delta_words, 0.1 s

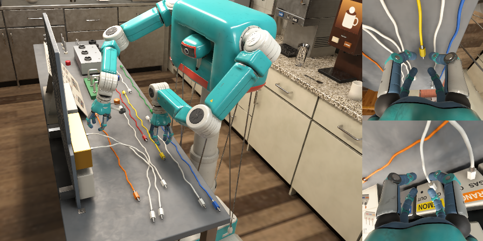R -309 780 1197, -26 97 -1, -74 -21 -64, 37, tips 0 -25 123, 25 0 123, 0 25 123, -25 0 123. L -30 808 1144, 9 97 -23, 45 17 88, 37, tips 0 25 123, 25 0 123, 0 -25 123, -25 0 123. Base. Camera 881, 3 52 85, 100 -6 0

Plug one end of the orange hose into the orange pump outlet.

R left 8 down 4 away 34 cw 9 close 1t500500500i500500500m500501500r500500500 L right 0 close 1t500500500i499500500m500500500r500500500
